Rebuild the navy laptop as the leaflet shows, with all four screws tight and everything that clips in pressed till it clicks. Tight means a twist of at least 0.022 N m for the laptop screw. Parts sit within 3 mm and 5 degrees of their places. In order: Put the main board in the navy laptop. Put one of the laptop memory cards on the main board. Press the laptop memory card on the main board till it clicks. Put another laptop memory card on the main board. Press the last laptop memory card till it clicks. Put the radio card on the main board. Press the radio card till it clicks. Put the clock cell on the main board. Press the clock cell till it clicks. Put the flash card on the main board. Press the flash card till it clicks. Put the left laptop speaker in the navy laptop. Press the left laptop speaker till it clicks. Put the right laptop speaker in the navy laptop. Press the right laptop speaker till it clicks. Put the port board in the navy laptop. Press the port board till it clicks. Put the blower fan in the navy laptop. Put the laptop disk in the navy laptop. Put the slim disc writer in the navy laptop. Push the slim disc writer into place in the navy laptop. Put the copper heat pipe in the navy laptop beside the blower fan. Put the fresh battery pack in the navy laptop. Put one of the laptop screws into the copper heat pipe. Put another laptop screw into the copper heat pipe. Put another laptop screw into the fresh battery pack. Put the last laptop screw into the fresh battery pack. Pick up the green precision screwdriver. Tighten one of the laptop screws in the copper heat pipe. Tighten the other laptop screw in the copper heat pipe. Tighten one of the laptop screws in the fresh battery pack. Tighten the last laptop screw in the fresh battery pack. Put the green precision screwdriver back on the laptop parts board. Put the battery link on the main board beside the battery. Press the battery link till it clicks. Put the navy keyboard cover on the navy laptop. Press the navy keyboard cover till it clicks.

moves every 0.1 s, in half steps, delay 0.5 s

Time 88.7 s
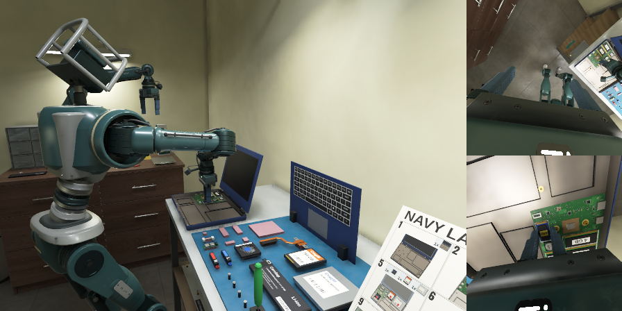C512 R467616548500600499463501593024e489537481 L390521613501600500577500437110e320481588

R500494500
R500496500
hold
R500500500500500500476
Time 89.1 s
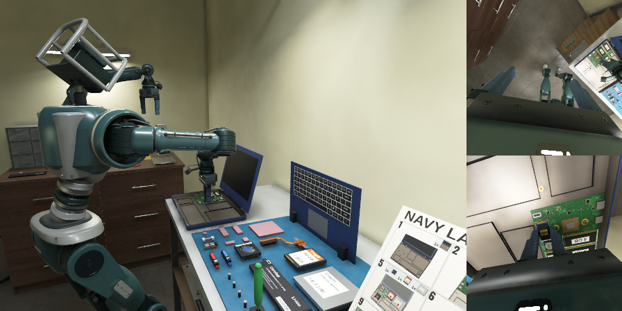C512 R467615548500600499463501593024e489536480 L390521613501600500577500437110e320481588

hold
hold
hold
hold
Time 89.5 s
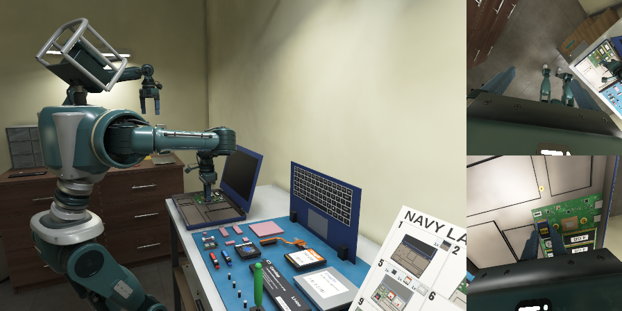C512 R467614548500600499463501593024e489536480 L390521613501600500577500437110e320481588

R500506500
R500514500
R500518500
R500518500
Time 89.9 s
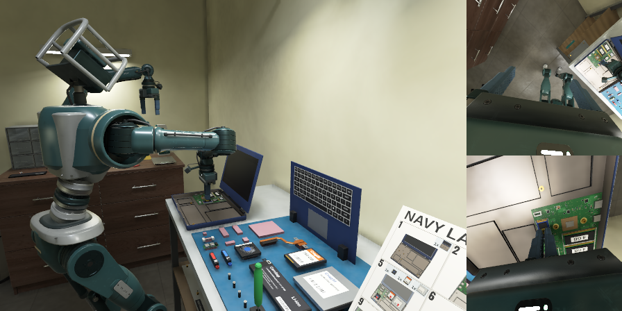C512 R467614548500600499463501593000e489536480 L390521613501600500577500437110e320481588

R500520500
R501528498500500500500
R501532498
R501536498
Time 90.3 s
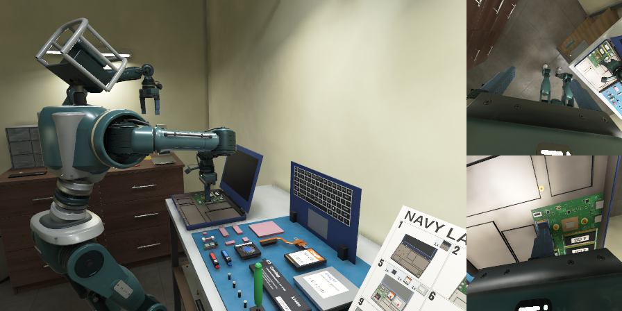C512 R467616548500600499463501593000e489537481 L390521613501600500577500437110e320481588

R501538498
hold
hold
hold
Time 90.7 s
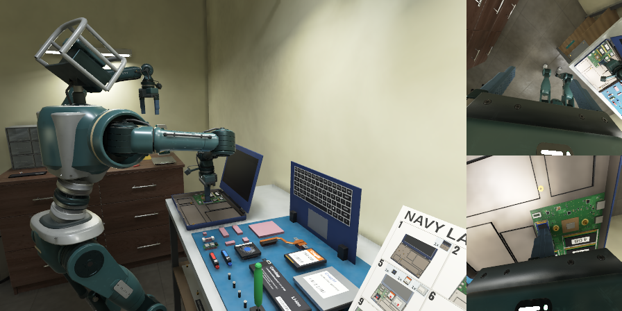C512 R467616548501600500463500593000e489537480 L390520612501600501577500437110e320480588

hold
R500520500
R500504500
R500488500
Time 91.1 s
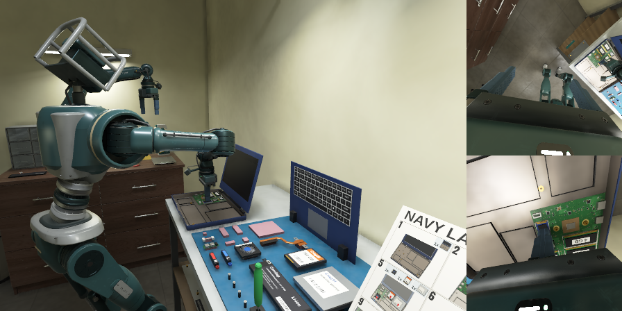C512 R467616548500600500463500593000e489537481 L389520612501600501577500437110e320481588

R500476500
R500476500e503484495
Re501490498
hold
hold
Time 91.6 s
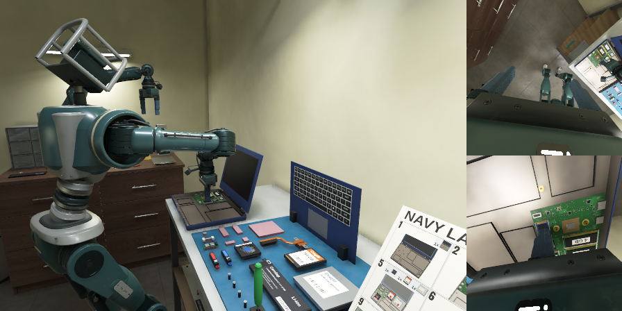C512 R467616548500600499463501593000e489537480 L390521613501600500577500437110e320481588

hold
hold
R500486500
R500472496
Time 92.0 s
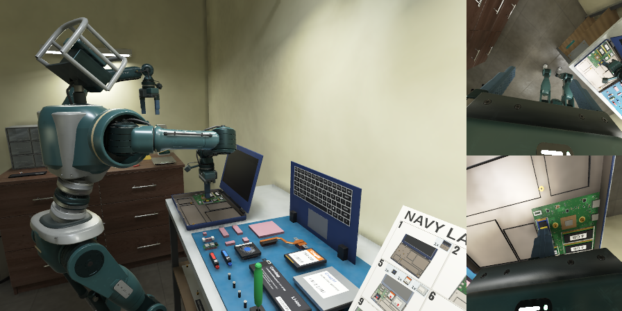C512 R467613548500600499463501593000e489535480 L390520613501600500577500437110e320480588

R504472479
R511482456
R518490426
R526494398500502500540
R527496383500502500540
R528496380500500500540
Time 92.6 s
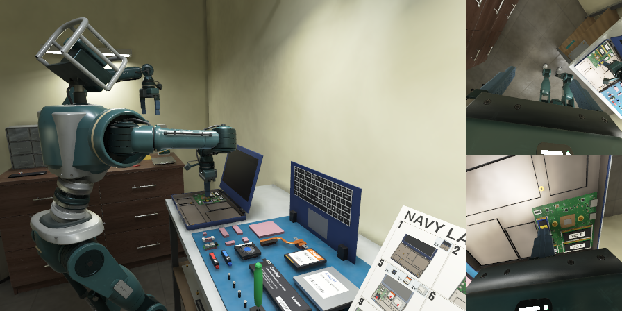C512 R467609547500600500463500593000e490533478 L390521613501600500577500437110e320480588

R528498381500500500540
R528500380500500500540
R527500379498502499540
R527502379498502499533
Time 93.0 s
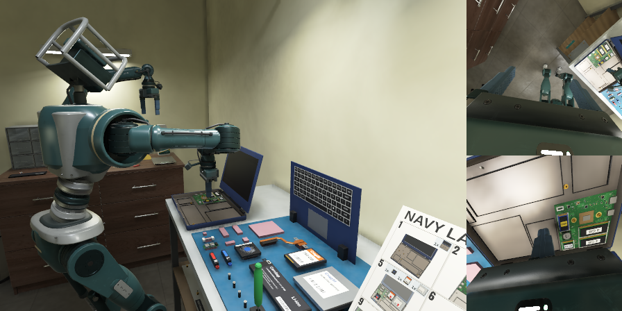C512 R471607530500600500464500593006e493531458 L390521613501600500577500437110e320480588

R528502380
R528502380
R529500378e416504389
R528500377e405508397
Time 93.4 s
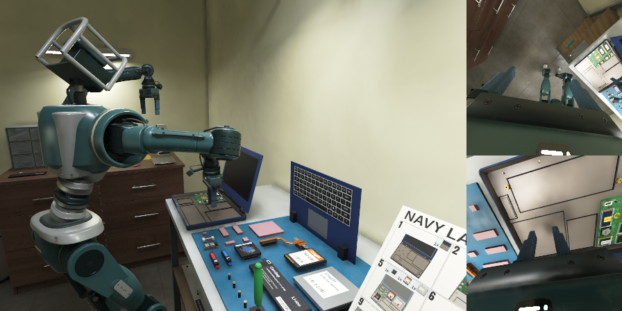C512 R477606505500600501464499593042e489531430 L390521613501600500577500437110e320480588

R527500379e401508408
R527500379e402502424
R527500379497502501500e406498438
R527500383e415496451
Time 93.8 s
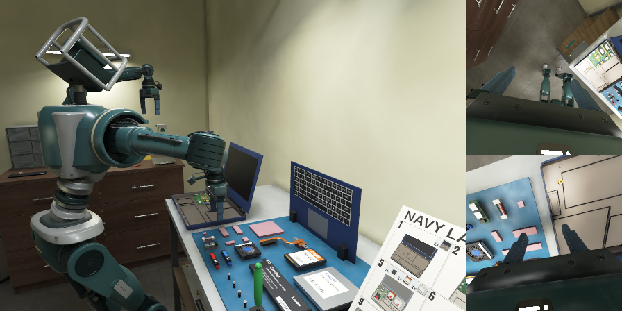C512 R482607480500600501464499593070e474531405 L390521613501600500577500437110e320480588

R524502402e435496469
R516504425
R509512457
R505520482
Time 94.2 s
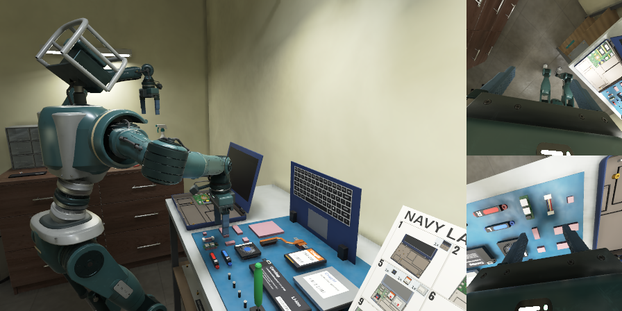C512 R488606455500600501465499594070e453531388 L390521613501600500577500437110e320481588

R502516496
hold
hold
hold
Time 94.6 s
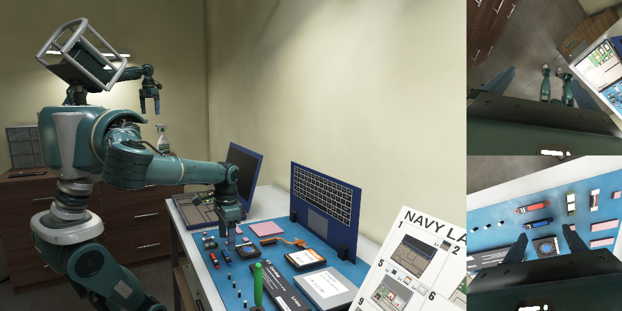C512 R492607436500600501465499594070e443531383 L390520613501600500577500437110e320480588

hold
hold
hold
R499512502
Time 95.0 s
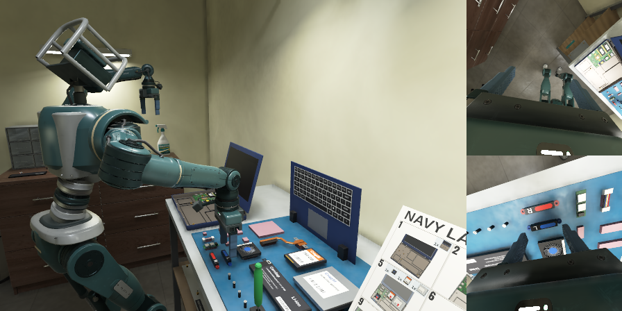C512 R492609435500600500465500594070e444530383 L390521613501600500577500437110e320480588

R499524502498500499500
R500528500
R500522500
R500514500
Re498506499
hold
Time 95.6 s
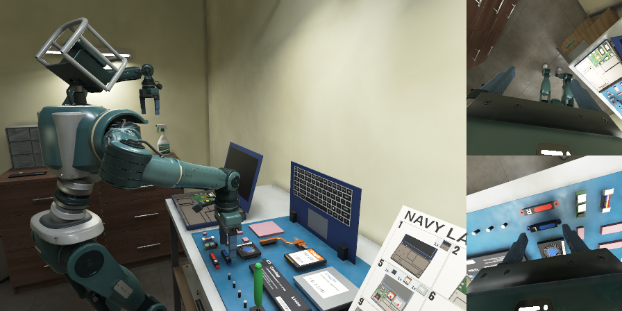C512 R492612435500600500465500594070e445530384 L390521613501600500577500437110e320480588

R500498500500500500473
hold
hold
hold
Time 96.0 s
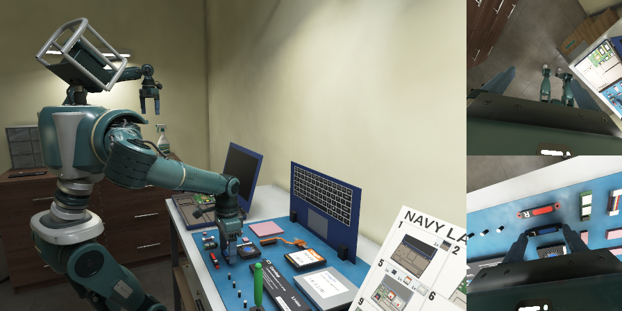C512 R492615435500600499465501594070e446531384 L390521613501600500577500437110e320480588

hold
hold
hold
hold
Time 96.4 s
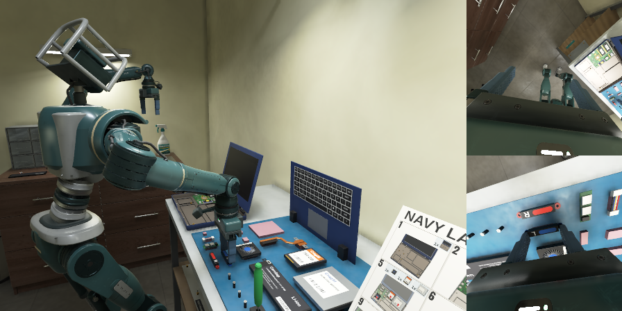C512 R492615435500600499465501594057e446531384 L390521613501600500577500437110e320481588

R500486500
R498472504
R489472521
R476480542
R463488571e529506513
R451492594e549512523
R443494610e571508537
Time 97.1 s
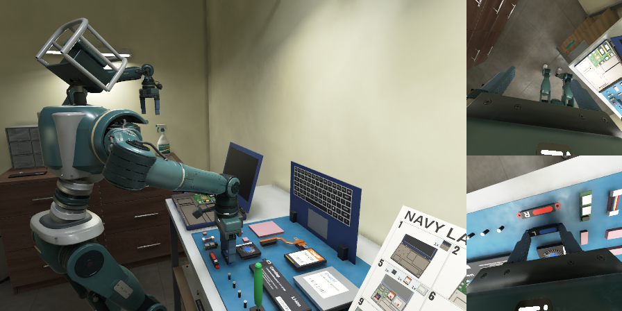C512 R492613435500600499465501594057e445531384 L390521613501600500577500437110e320480588

R440496611502498501500e585500553
R440496611e594502571
R440498611
R442498612
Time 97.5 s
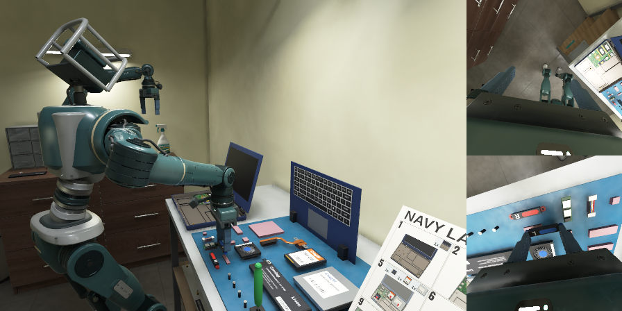C512 R486609446500600499465501594057e451531386 L390521613501600500577500437110e320480588

R440500611502500501500
R439500613
R439500613e573494655
R439500613e555492659
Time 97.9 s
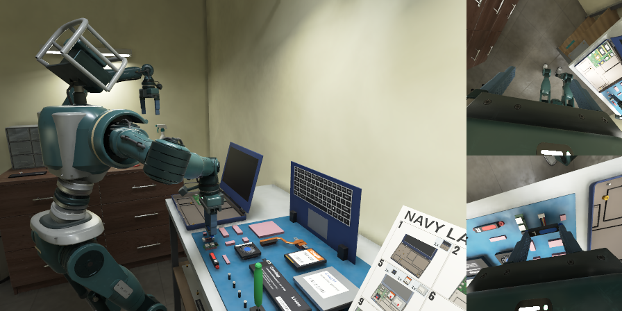C512 R474608469500600499464501593057e470532401 L390521613501600500577500437110e320481588

R440498611502500501500e534496657
R438498612e514504656
R438500612502498501500e499504650
R440500611
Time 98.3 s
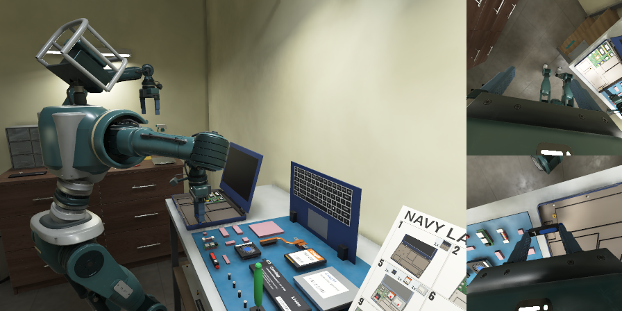C512 R462608492500600499464501593057e489531430 L390521613501600501577500437110e320481588

R440500611
R439498608
R441498605502498501500
R452500588
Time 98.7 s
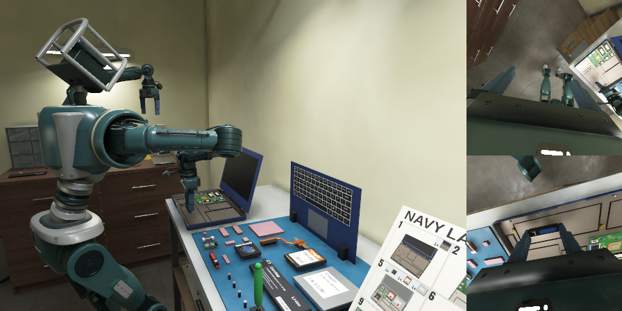C512 R450608515501600499464501593057e493531463 L390521613501600501577500437110e320480588

R464504565
R482514536502500501500
R493522514
R501518503
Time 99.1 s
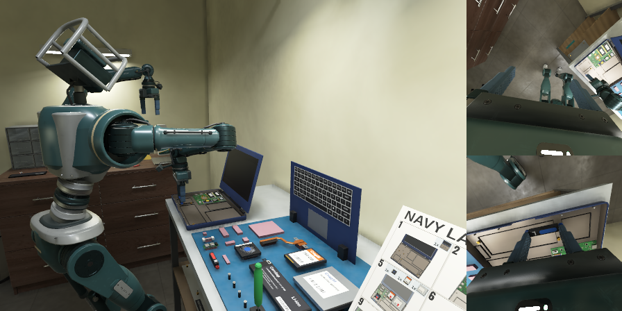C512 R437608538501600499463501593057e486533489 L390521613501600500577500437110e320480588

hold
hold
hold
hold
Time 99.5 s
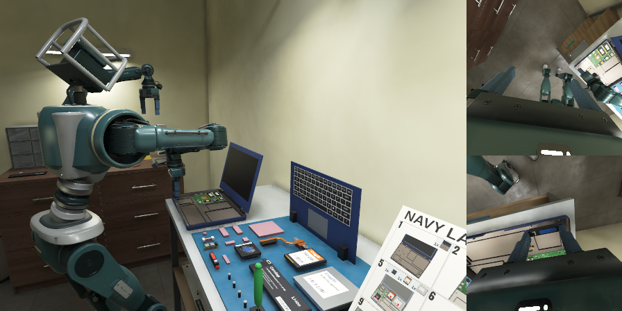C512 R431610550500600500463500593057e481536498 L390521613501600500577500437110e320480588

R500500500
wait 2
R502508501503500490500
R502514501504500479500
R500518500504500484500
R500518500
R501520498
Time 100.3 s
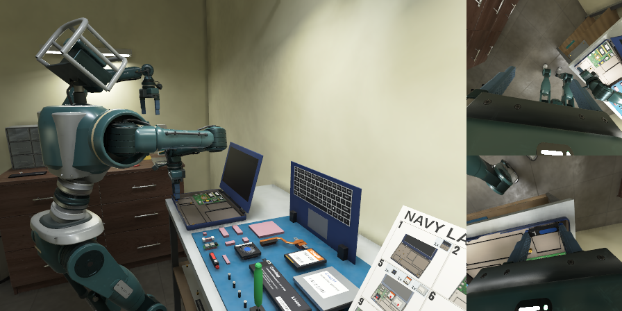C512 R431612550500600500463500593057e481536497 L390521613501600500577500437110e320480588

R502516501
R502512501
R502504501501500498500
R502504501
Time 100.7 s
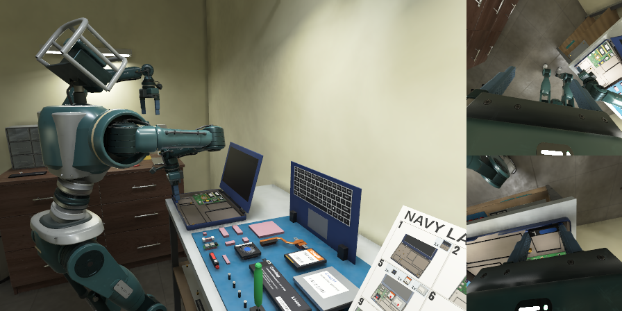C512 R431614550510600502463501593057e479537501 L390521613501600500577500437110e320480588

hold
hold
hold
hold
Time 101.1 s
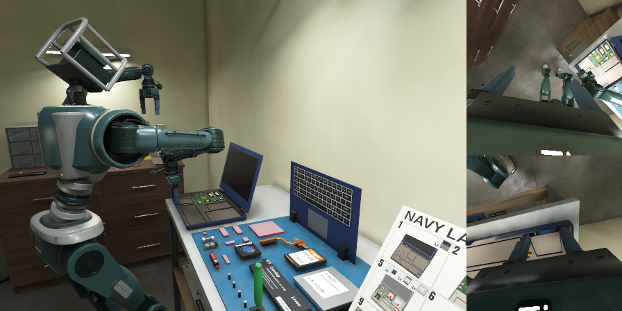C512 R431617550509600502463501593057e478538501 L390520613501600500577500437110e320480588

R502504501500500500510
R502504501500500500506
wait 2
R500498500
R500488500
R498482499
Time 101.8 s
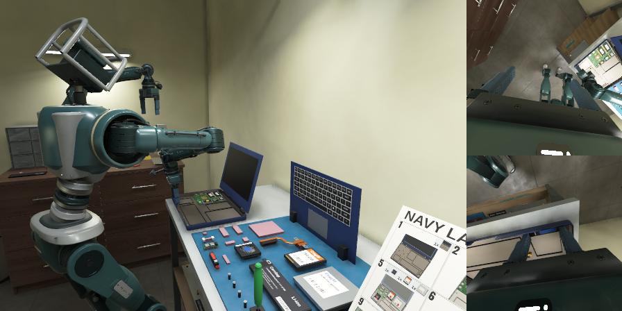C512 R431617550510600502463501593064e478538501 L390521613501600500577500437110e320480588

R498484499
R500490500
R502494501
hold
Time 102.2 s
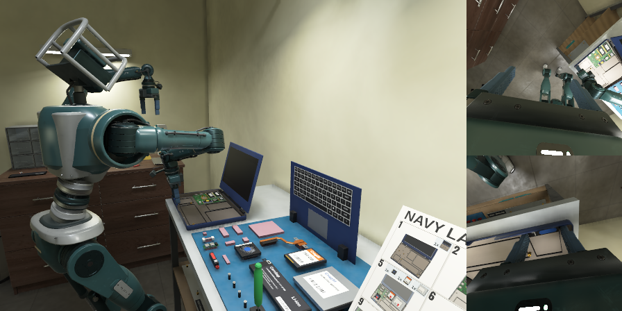C512 R431617550510600503463501593063e479538501 L390521613501600500577500437110e320480588

hold
R500500500500500500467
hold
hold
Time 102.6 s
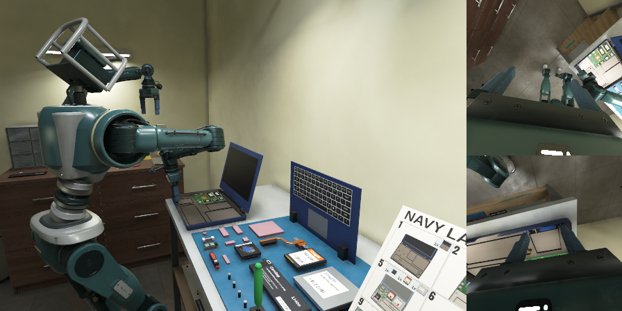C512 R431614550510600503463501593063e479536500 L390521613501600500577500437110e320480588

hold
hold
hold
hold
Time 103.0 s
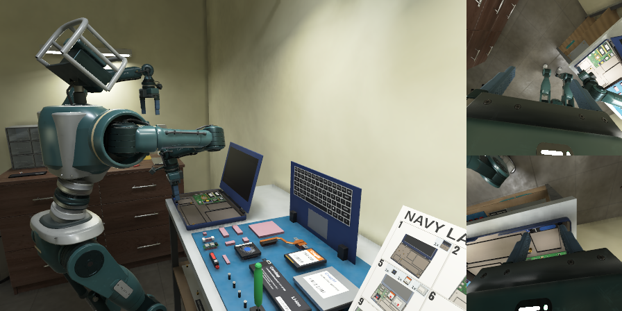C512 R431613550510600503463501593049e479536500 L390521613501600500577500437110e320480588

R502506501
R504512500
R504518500e499500502
R502518501e495502506
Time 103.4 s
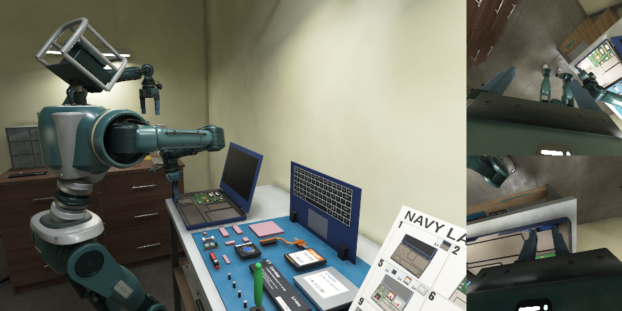C512 R431614550510600503463501593030e479536500 L390521613501600500577500437110e320480588

R502520501e495508504
R502526501
R502532501
R502536501
hold
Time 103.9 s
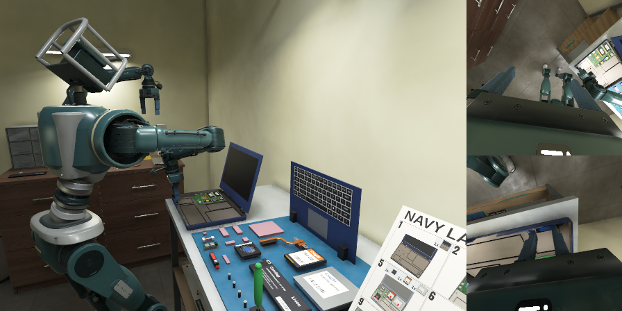C512 R432616550510600503463501593030e479536501 L390521613501600500577500437110e320480588

hold
hold
hold
hold
R502522501
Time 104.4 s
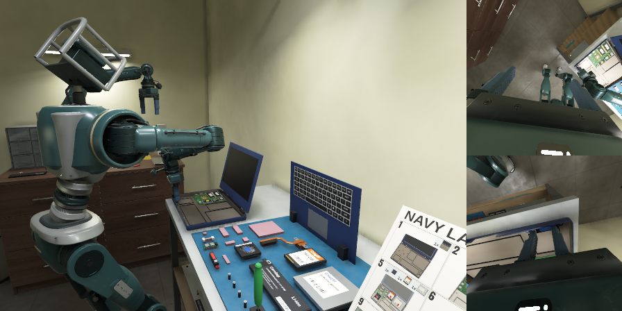C512 R432616550509600503463501593030e479536501 L390520612501600501577500437110e320480588

R500504500
R503484499
R508466493
R526464471
R549478449
R573486429499500502500
R582488416499500502540
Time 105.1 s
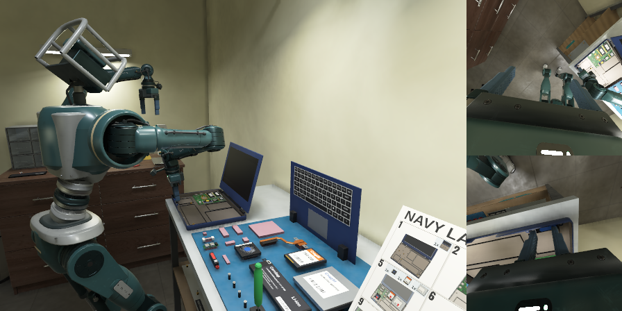C512 R432615550509600502463501593030e479536500 L390521613501600500577500437110e320481588

R581488409499500502500
R576490404
R569494401498502504500
R565496396e505490363 Le498500499
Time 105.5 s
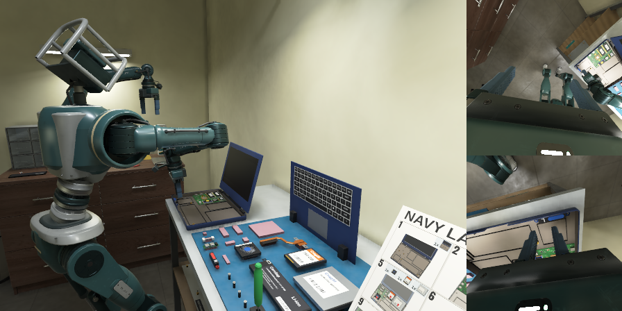C512 R439609543509600503463501593030e486532488 L390520613501600500577500437110e320481588

R558498393
R553500388497500501500
R551502384496500503500
R553500385
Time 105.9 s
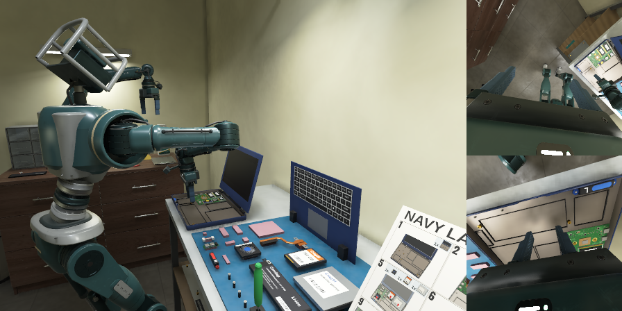C512 R455607523508600502463500593054e493529460 L390521613501600500577500437110e320480588

R551500384499502502500
R548502385499502502500
R543502383496502503500
R539500381e396516401
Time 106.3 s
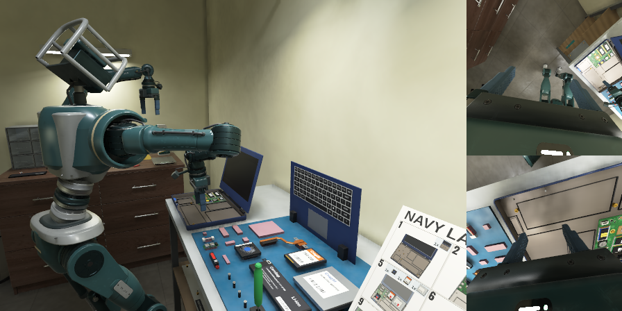C512 R467606501505600502464500593070e489529429 L390521613501600500577500437110e320480588

R528500380496500503500e389516411
R520502380e386510425
R514502377499502502500e385498438
R508500380499502502500e392492453
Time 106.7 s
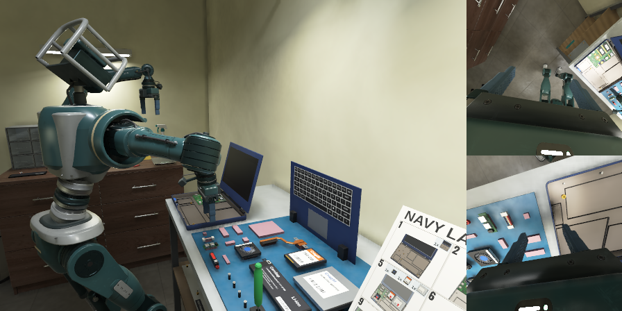C512 R477606477503600502464500593070e471532401 L390521613501600500577500437110e320480588

R503500398e414492471
R502504422497500501500e439494482
R502512456
R502520483
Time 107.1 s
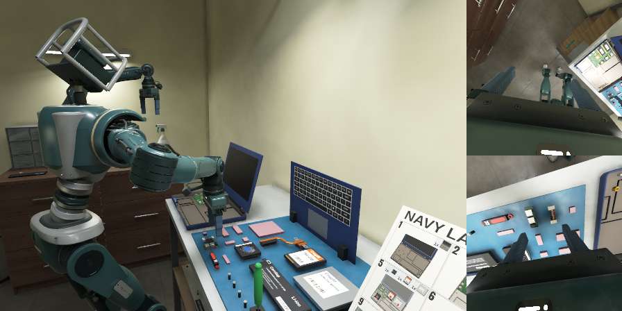C512 R482607452502600501465500594070e447534385 L390521613501600500577500437110e320481588

R502516496
R500506500
hold
hold
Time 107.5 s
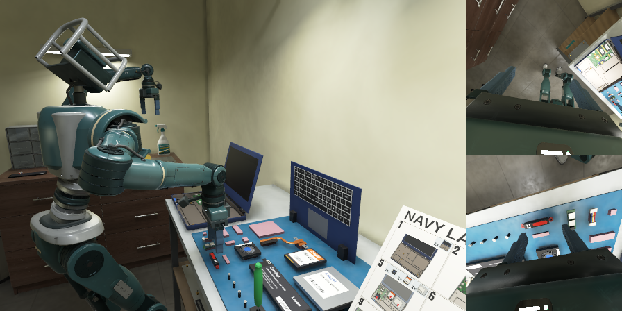C512 R483607433501600500466500594070e433533380 L390520613501600500577500437110e320480588

hold
hold
hold
R500514500499500502500
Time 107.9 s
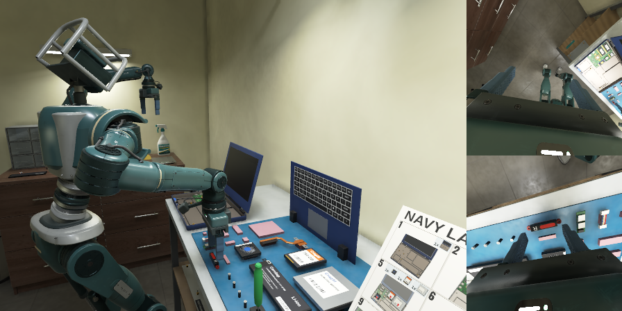C512 R483609432500600500466500594070e433532380 L390521613501600500577500437110e320480588

R500526500
R500528500497500501500
R500522500
R500514500
Re496506498
R500500500
R500500500500500500473
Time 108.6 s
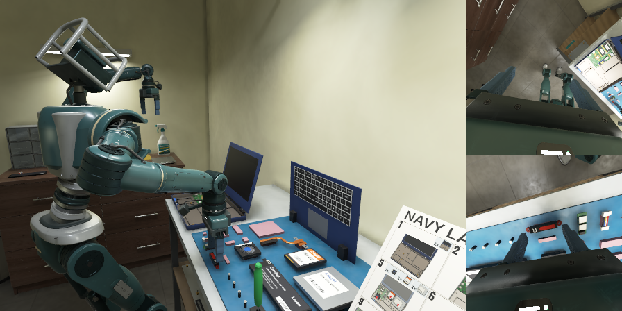C512 R483613432500600499466501594070e436532381 L390521613501600500577500437110e320480588

hold
R500500500
hold
hold
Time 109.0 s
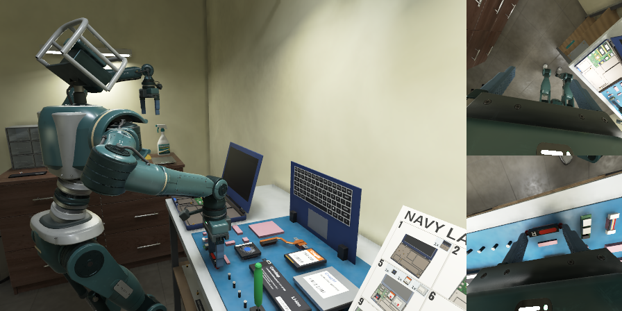C512 R483615432500600499466501594070e436533381 L390521613501600500577500437110e320480588

hold
R500486500
R498474504
R492472516
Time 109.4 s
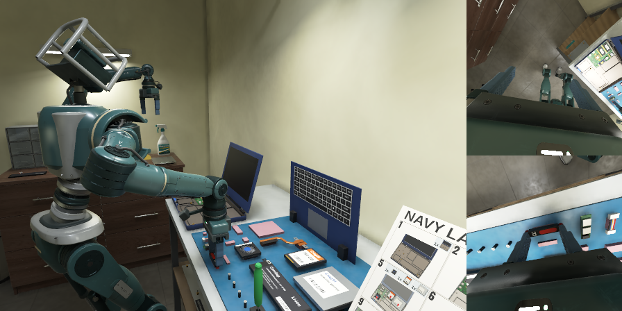C512 R483615432500600498465501594057e436533381 L390521613501600500577500437110e320480588

R486480536e512506504
R475486566e535510511
R464492592502500501500e556510518
R457494606e579506530
R453496608e596504545
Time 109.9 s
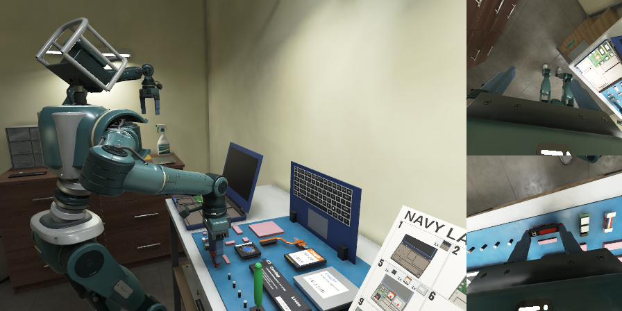C512 R483612432500600498465501594057e435532381 L390521613501600500577500437110e320480588

R452496610e610500561
R454498611502500501500e618496581
R454500611
R454500611502500501500
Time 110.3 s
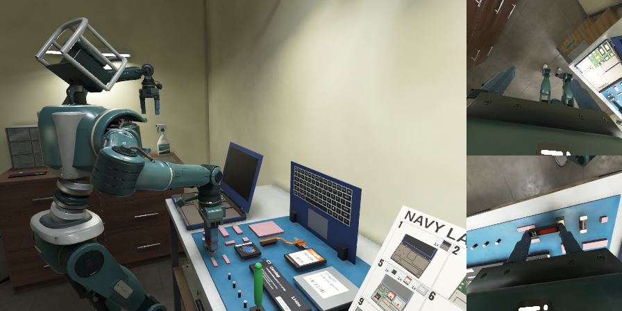C512 R477609447500600499465501594057e447534385 L390521613501600500577500437110e320481588

R452500610
R453500608
R455500605504500502500e561480653
R458498598
